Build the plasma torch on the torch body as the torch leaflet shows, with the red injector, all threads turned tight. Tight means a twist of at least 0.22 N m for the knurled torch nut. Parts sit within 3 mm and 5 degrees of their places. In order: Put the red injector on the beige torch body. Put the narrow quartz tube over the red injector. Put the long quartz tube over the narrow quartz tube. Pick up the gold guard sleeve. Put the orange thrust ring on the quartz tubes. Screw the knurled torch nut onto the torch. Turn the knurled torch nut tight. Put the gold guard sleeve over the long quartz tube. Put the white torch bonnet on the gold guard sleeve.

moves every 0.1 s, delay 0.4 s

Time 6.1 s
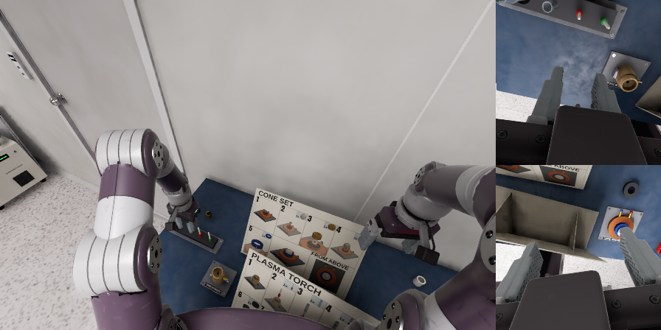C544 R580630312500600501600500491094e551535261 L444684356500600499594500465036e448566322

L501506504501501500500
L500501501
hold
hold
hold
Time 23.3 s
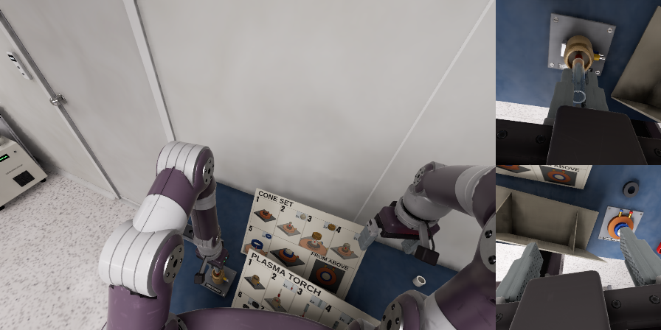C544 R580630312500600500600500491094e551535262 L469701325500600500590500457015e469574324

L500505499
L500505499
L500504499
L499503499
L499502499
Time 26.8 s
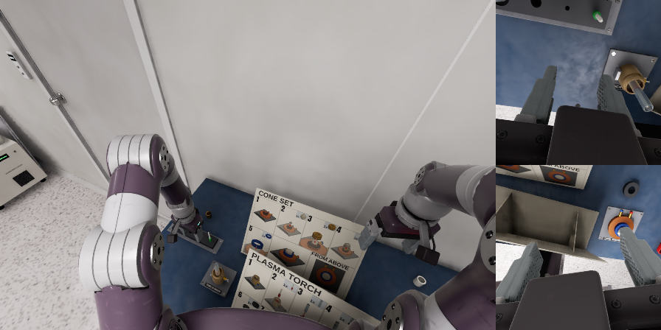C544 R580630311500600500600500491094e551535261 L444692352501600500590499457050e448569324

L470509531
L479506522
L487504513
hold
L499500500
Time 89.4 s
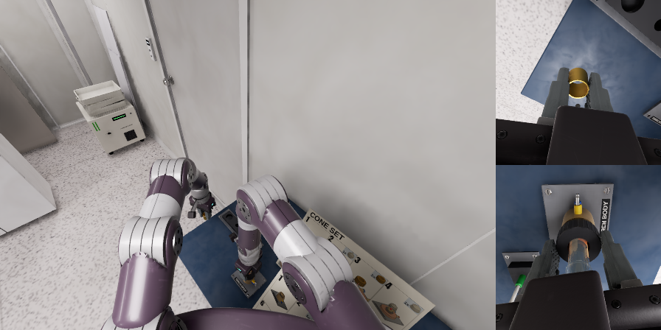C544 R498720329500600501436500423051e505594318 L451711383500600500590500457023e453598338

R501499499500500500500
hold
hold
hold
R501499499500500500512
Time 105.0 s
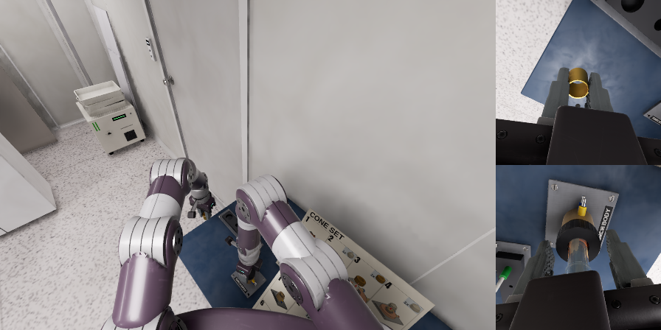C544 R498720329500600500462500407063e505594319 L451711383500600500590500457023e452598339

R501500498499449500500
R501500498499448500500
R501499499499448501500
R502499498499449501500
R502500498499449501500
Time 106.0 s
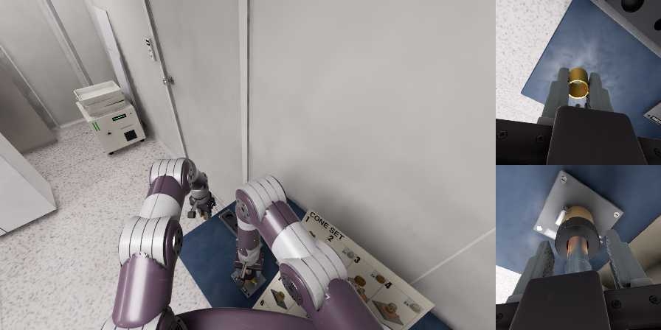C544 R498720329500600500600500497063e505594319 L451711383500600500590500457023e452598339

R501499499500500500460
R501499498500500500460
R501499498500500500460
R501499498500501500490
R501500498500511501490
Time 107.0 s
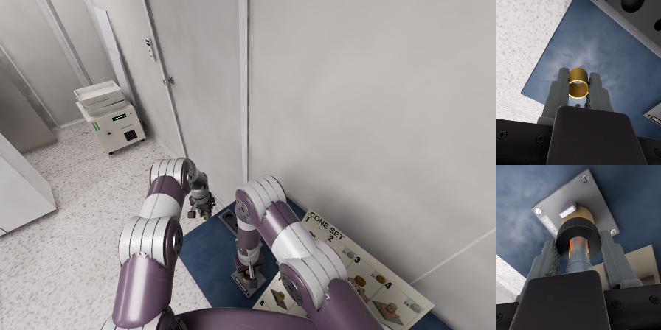C544 R498720329500600500595500530051e505594319 L451711383500600500590500457023e452598339

R502500498501554499500
R502500498501553499500
R502500498500554499500
R502500498500554499500
R502500498500554499500
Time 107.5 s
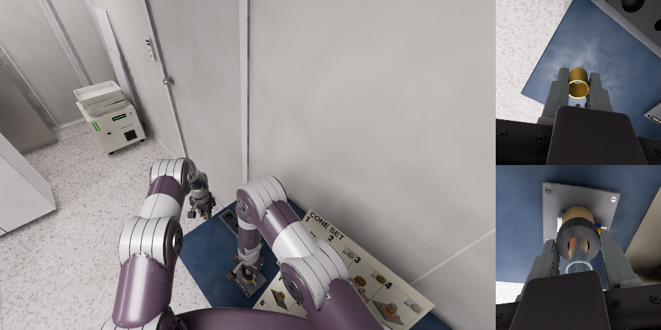C544 R498720329500600500580500440050e506594319 L451711383500600500590500457023e453598339

R502500497500554499500
R502499497500554499500
R502499497500553499500
R502499497499543499500
R502499497499523499500
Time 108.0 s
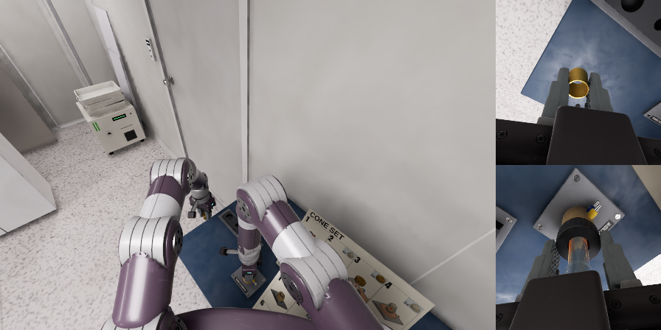C544 R498720330499600500493500400050e505594319 L451711383500600500590500457023e453598339

hold
hold
hold
R501499498500500500500
hold
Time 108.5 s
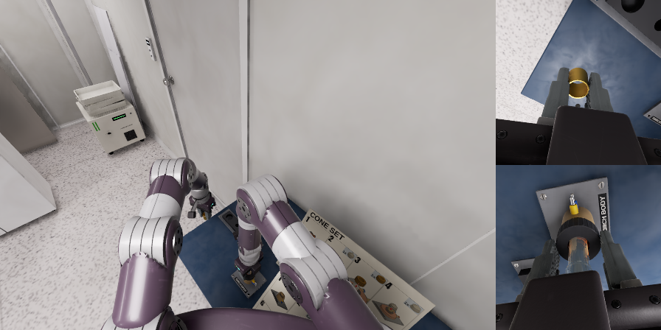C544 R498720329499600501424500435050e505594319 L451711383500600500590500457023e453598338

hold
hold
R501499499500500500500
hold
hold
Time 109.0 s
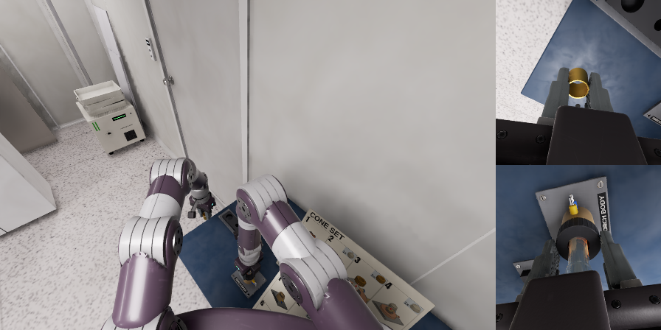C544 R498720329499600501423500437050e505594319 L451711383500600500590500457023e453598338

hold
R501499499500500500513
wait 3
R500499499500498500500
R501499498499488499500
R502500498499478499500
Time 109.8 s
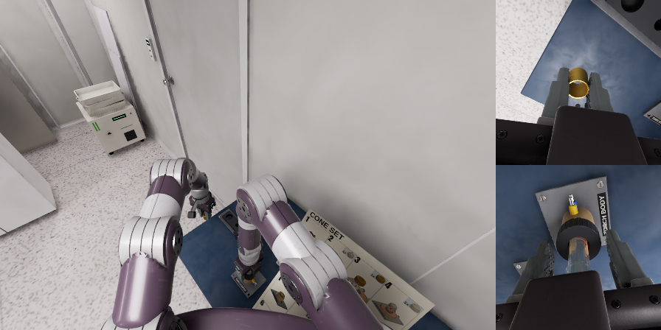C544 R498720330499600501422500437063e505594319 L451711383500600500590500457023e453598339

R502500498500474499500
R501499498500471500500
R501499498500462500500
R501499499500453500500
R501499499500449501500
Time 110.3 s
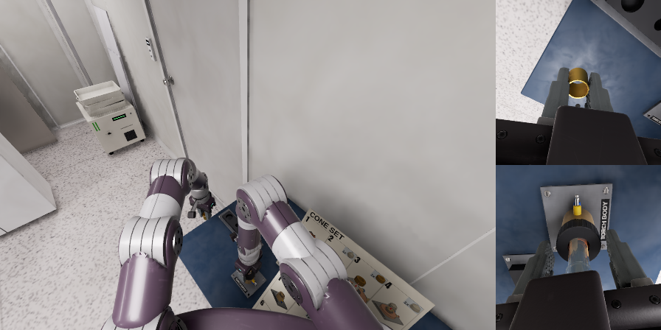C544 R498720329500600500438500422063e505594319 L451711383500600500590500457023e452598339

R501499499500448501500
R501500498500447501500
R501500498499447500500
R502499498499447500500
R501499499499447500500
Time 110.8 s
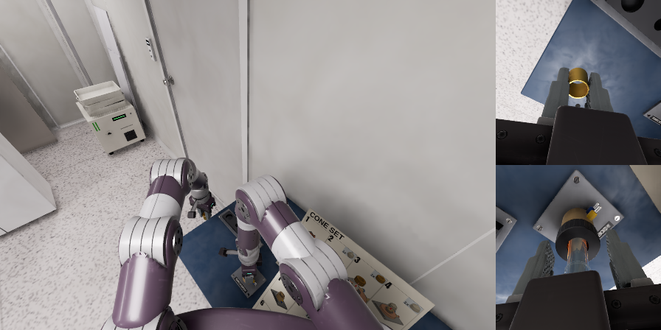C544 R498720329500600500513500401063e505594319 L451711383500600500590500457023e452598339

R501499499499447501500
R501500498499447501500
R501499499499448501500
R501499499499451500500
R501499499500469500500
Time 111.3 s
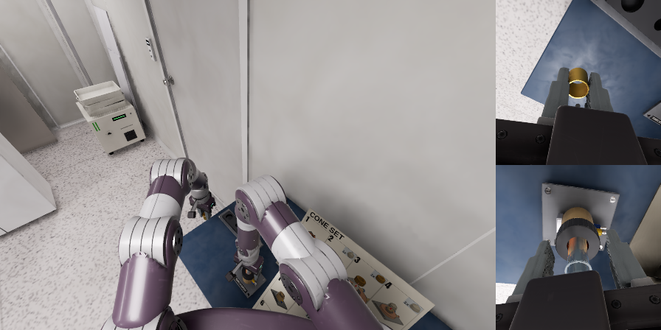C544 R498720329501600500591499457063e505594319 L451711383500600500590500457023e452598339

R501499499500489501500
R501499499
R501499499500500500460
R501500499500500500460
R501500499500500500460
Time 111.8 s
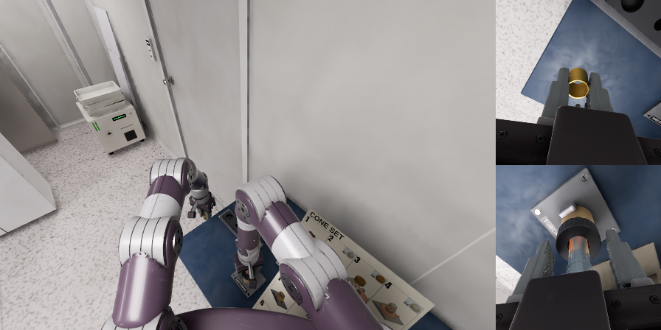C544 R498720329500600500595500532063e505594319 L451711383500600500590500457023e452598339

R501500499500501500490
R501500499500504500490
R501500499500522500490
R501500499500542500500
R501500499500552500500
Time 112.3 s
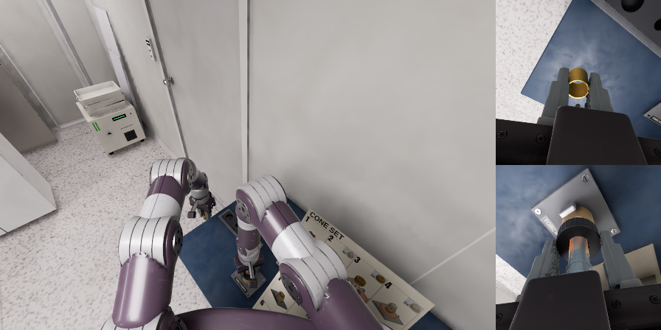C544 R498720329500600500595500532050e505594319 L451711383500600500590500457023e453598339

R501500499500554500500
R502500499500554499500
R502500499500554499500
R502500498501555499500
R502500498500555499500
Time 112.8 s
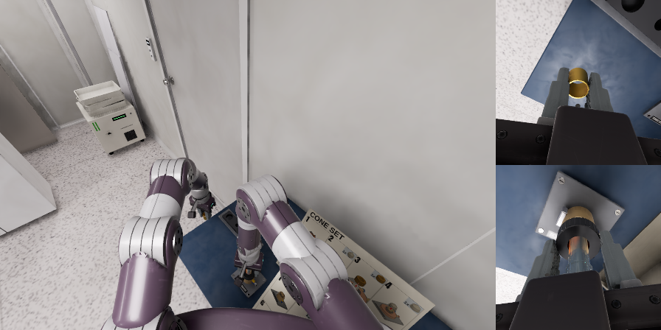C544 R498720329500600500596500471050e505594319 L451711383500600500590500457023e453598339

R503500498500554499500
R503500498500554499500
R503500498500554499500
R503500497500554499500
R503500497500554499500
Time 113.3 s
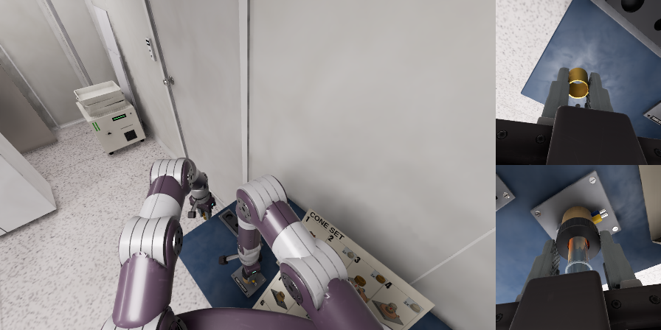C544 R498720329499600500527500404050e505594319 L451711383500600500590500457023e453598339

R503500497499551499500
R503500497499532499500
R502500496498512499500
hold
hold
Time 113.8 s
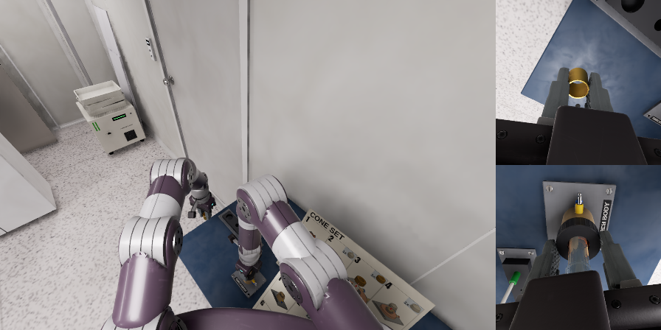C544 R498720330499600501434500425050e506594319 L451711383500600500590500457023e453598339

hold
R501499498500500500500
hold
hold
hold
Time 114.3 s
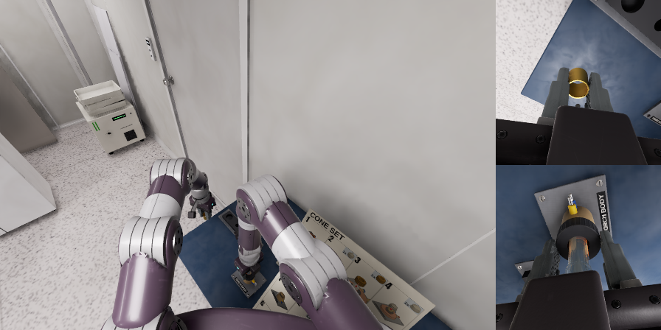C544 R498720329499600501421500439050e505594319 L451711383500600500590500457023e453598338

R501499499500500500500
hold
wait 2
R501499498500500500513
hold
hold
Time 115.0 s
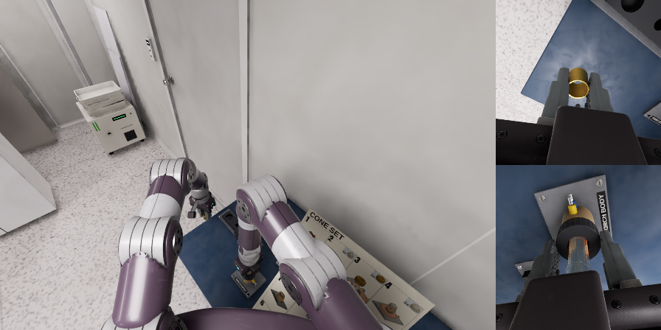C544 R498720330499600502421500439050e505594319 L451711383500600500590500457023e453598339

R500500499499496499500
R501500499498489498500
R502499498499485498500
R502499499500485499500
R501499498501485500500
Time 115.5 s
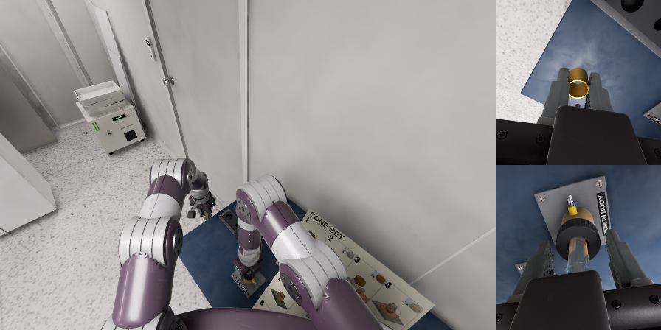C544 R498720330499600501421500438063e505594319 L451711383500600500590500457023e452598339

R501499498500485500500
R501499498500482500500
R501500499500470501500
R501500499500457501500
R501499499500451500500
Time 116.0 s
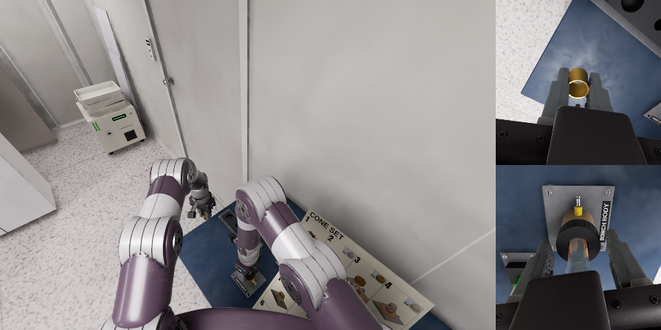C544 R498720329500600500440500420063e505594319 L451711383500600500590500457023e452598339

R501499498500449500500
R502499498499449500500
R502499499499449500500
R501499499499449501500
R501500498499449501500
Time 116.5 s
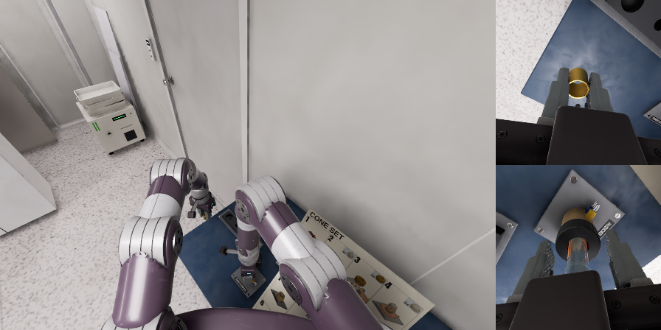C544 R498720329500600500506500400063e505594319 L451711383500600500590500457023e452598339

R501500498499449501500
R501499498499449501500
R501499499499450501500
R501499499500453500500
R501499499500470500500
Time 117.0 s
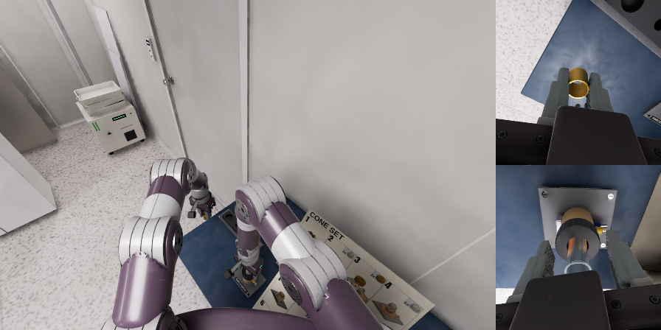C544 R498720329501600500580500440063e505594319 L451711383500600500590500457023e452598339

R501499499500489500500
hold
R501500499500500500460
R501500498500500500460
R501499498500500500460
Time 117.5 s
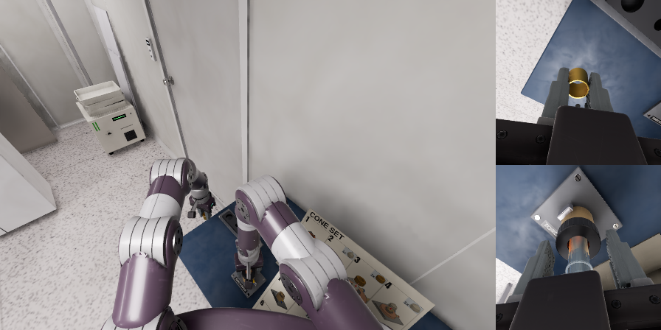C544 R498720329500600500598499519063e505594319 L451711383500600500590500457023e452598339

R501499498500500500490
R501499498500504500490
R501499498500523500490
R501499498500544500500
R502499498500554500500
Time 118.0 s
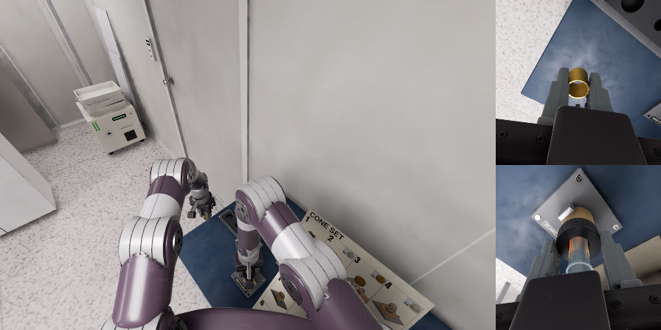C544 R498720329500600500598500520051e505594319 L451711383500600500590500457023e452598339

R502499498500555500500
R502499498501556500500
R502499498501556499500
R502499498501555499500
R502499498500555499500
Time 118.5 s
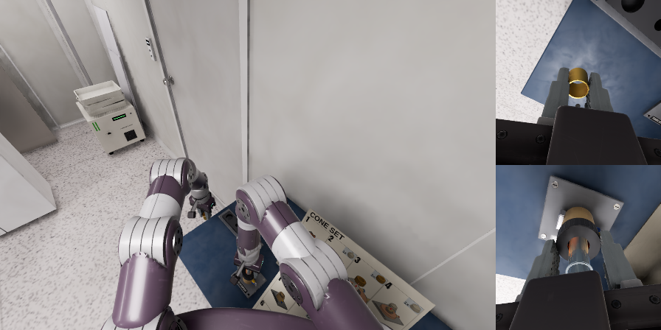C544 R498720329500600500590500457051e505594319 L451711383500600500590500457023e453598339

R502499498500556499500
R503499497500554499500
R503499497500540499500
R503499497500525499500
R503499497500518499500
